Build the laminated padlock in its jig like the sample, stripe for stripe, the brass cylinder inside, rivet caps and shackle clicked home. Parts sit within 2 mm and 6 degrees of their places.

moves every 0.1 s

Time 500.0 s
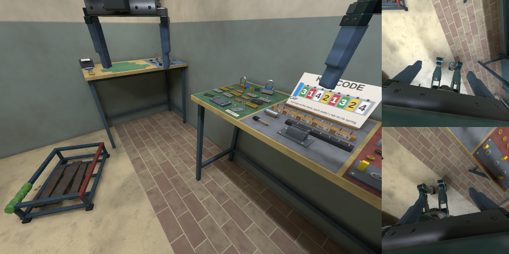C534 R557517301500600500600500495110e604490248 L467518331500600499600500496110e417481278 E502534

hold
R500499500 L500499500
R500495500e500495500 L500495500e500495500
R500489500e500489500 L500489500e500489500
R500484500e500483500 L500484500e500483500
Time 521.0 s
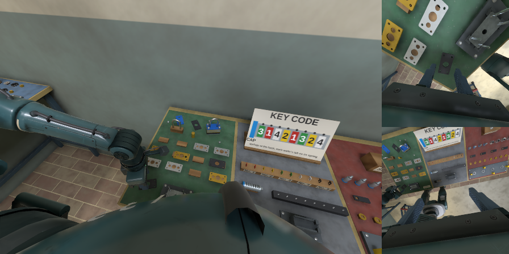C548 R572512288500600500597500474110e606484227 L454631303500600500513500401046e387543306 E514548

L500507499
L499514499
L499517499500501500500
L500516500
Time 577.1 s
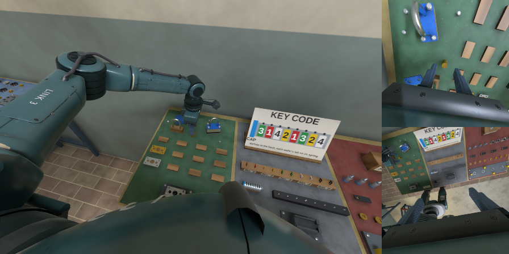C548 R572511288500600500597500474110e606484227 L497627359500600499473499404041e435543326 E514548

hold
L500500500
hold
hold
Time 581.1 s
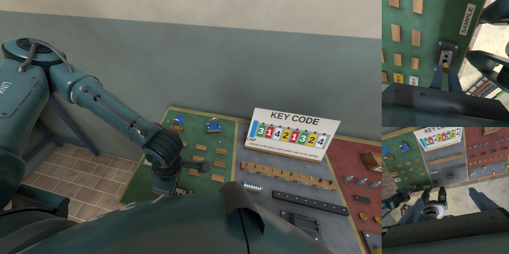C548 R572511288500600500597500474110e606484227 L480617291500600500474500404015e418535324 E514548

hold
hold
L501506502
L501512503
L501512502
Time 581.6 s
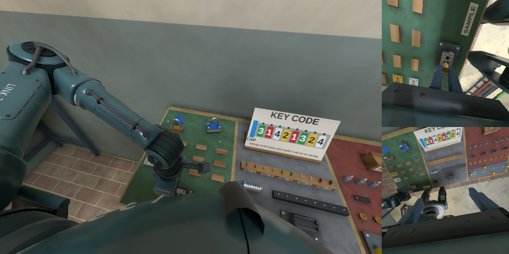C548 R572511288500600500597500474110e606484227 L481620292500600500474500404015e418537324 E514548

L500510501
L500507500
L500506500
L500508500
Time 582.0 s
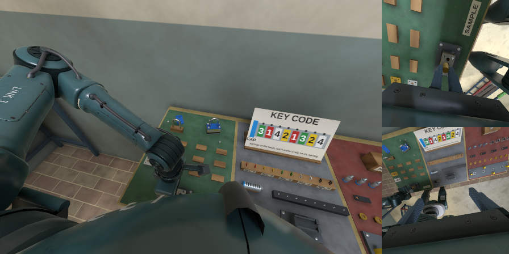C548 R572511288500600500597500474110e606484227 L481623292500600500474500404015e419539324 E514548

L500512500
L500515501
L500517502
L500515501
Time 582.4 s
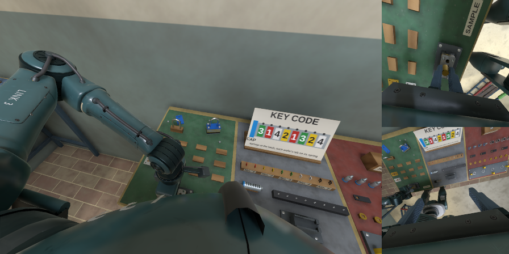C548 R572511288500600500597500474110e606484227 L481626292500600500473500404016e419541324 E514548

L499512501
L499510501
hold
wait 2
L499499501
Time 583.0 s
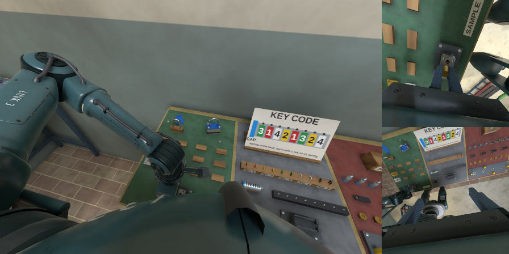C548 R572511288500600500597500474110e606484227 L481626292501600500473500404015e419542324 E514548

L499491500
L500485500
L500485500
L500486500
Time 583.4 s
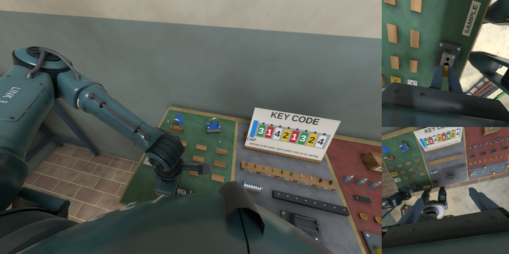C548 R572511288500600500597500474110e606484227 L481621292500600500474500404015e418539324 E514548

L500488500
L500492500
hold
L500500500
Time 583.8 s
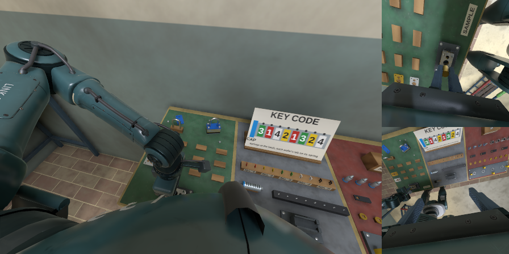C548 R572511288500600500597500474110e606484227 L481618292500600500474500403015e418537324 E514548

hold
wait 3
L500511499
L500521499
L500519499e506510501
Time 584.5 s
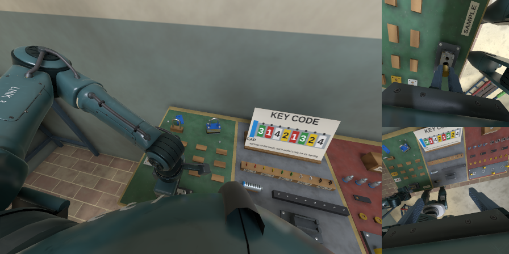C548 R572511288500600500597500474110e606484227 L481622292500600500474500404015e419540324 E514548

L500512500
L500507500
L500506500
L500508500
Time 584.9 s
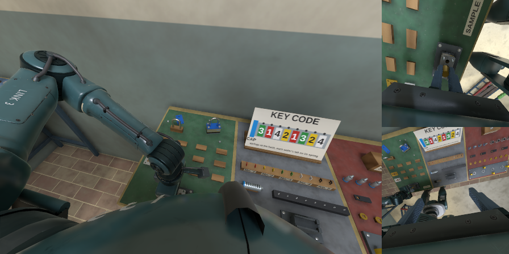C548 R572511288500600500597500474110e606484227 L481626292500600500474500403015e420541324 E514548

L500509500
L500504500
L500498500
L501499500
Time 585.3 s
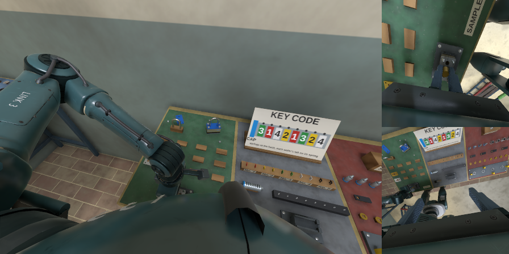C548 R572511288500600500597500474110e606484227 L481628291500600500474500404015e420543324 E514548

hold
L500501500
hold
hold
hold
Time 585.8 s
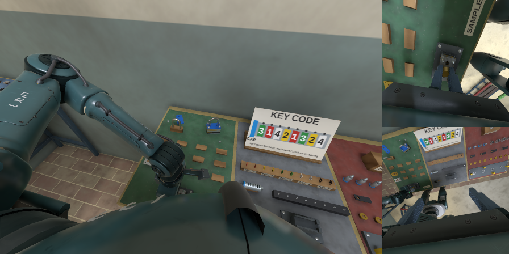C548 R572511288500600500597500474110e606484227 L481628291500600500474500404015e420543324 E514548

L500500500500500500531
hold
hold
hold
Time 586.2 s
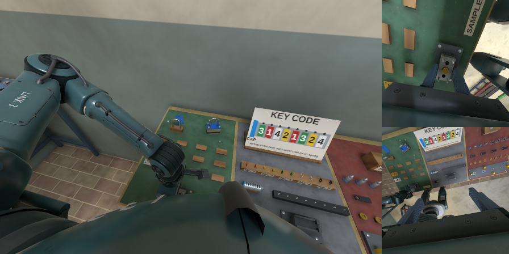C548 R572511288500600500597500474110e606484227 L481628291500600500474500404041e420543324 E514548

hold
hold
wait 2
L498494502
L495484506
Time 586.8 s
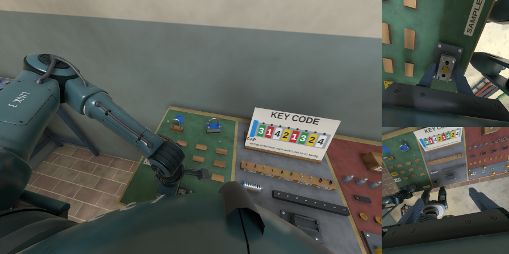C548 R572511288500600500597500474110e606484227 L480627292500600500474500404046e419542324 E514548

L488479516
L478483528
L471492536
L469503539
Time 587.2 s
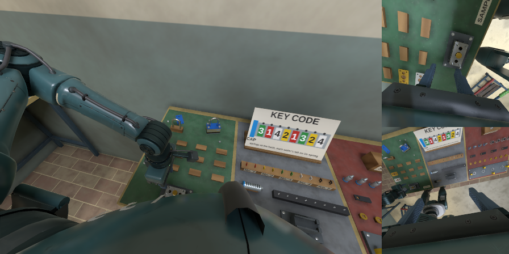C548 R572511288500600500597500474110e606484227 L473621302500600500474500403046e406535319 E514548

L469510539e471495483
L469513539e475498484
L472513537e476509484
L475512531e481512487
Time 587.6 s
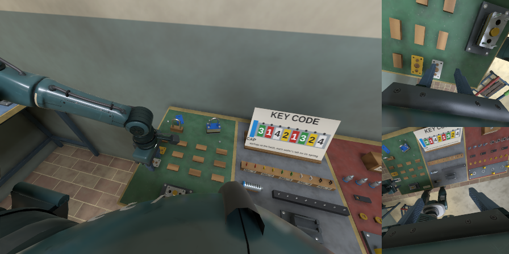C548 R572511288500600500597500474110e606484227 L461625317500600499474500403046e394535312 E514548

L482508522
L492503511
hold
hold
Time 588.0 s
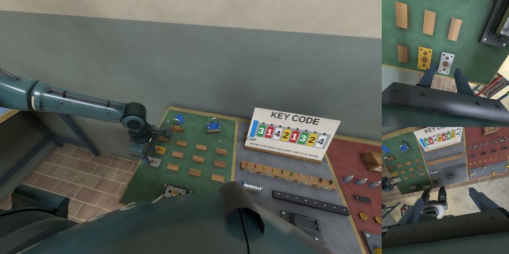C548 R572511288500600500597500474110e606484227 L455628325500600499474500404046e391537310 E514548

hold
hold
L500507499
L500514499
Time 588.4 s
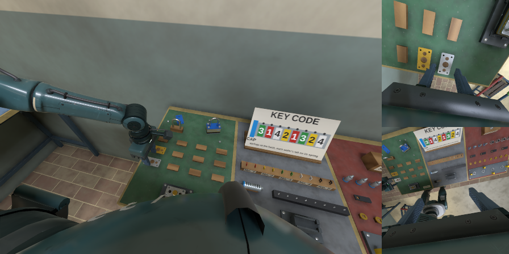C548 R572511288500600500597500474110e606484227 L455629325500600500474500404046e391537310 E514548

L500517499
L500516500
L500513500
L500509500
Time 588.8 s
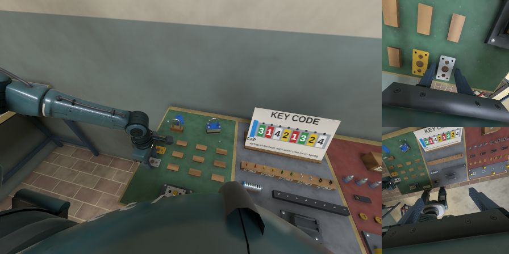C548 R572511288500600500597500474110e606484227 L455636324500600500474500404046e393541311 E514548

hold
hold
L500500500
hold
L500500500500500500460
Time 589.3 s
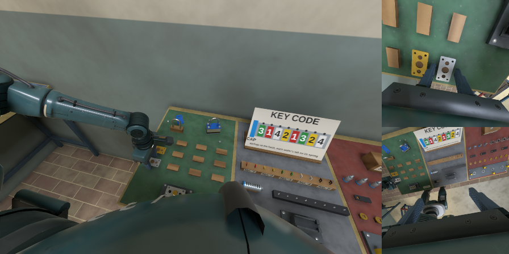C548 R572511288500600500597500474110e606484227 L455636324500600500474500404046e393541311 E514548

L500500500500500500460
L500500500500500500460
hold
L501499499
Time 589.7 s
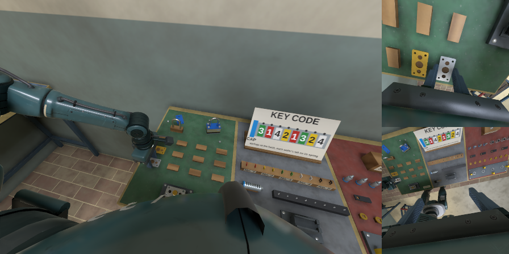C548 R572511288500600500597500474110e606484227 L455636324500600500474500404033e393541311 E514548

L504493495
L509485489
L516479479
L523476471
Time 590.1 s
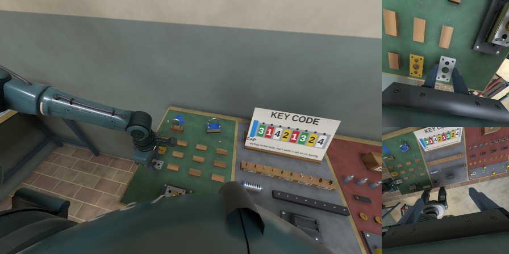C548 R572511288500600500597500474110e606484227 L460630318500600500474500404033e394540312 E514548

L527476465e517493512
L529478462e524495515
L530486461e530499518
L531494460
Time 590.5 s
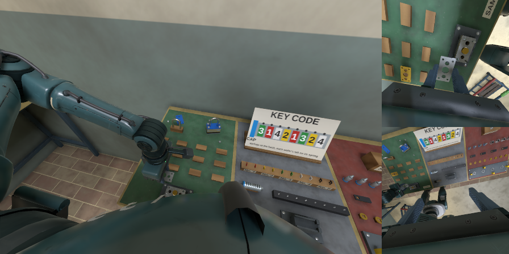C548 R572511288500600500597500474110e606484227 L471622304500600500474500404033e403538318 E514548

L528500464
L523503470
L513503483
L505502494
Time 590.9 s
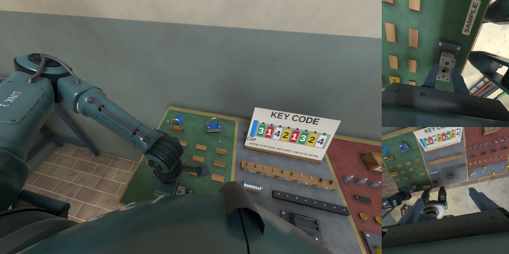C548 R572511288500600500597500474110e606484227 L480623291500600500474500404033e417542323 E514548

hold
L500500500
hold
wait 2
L500503500
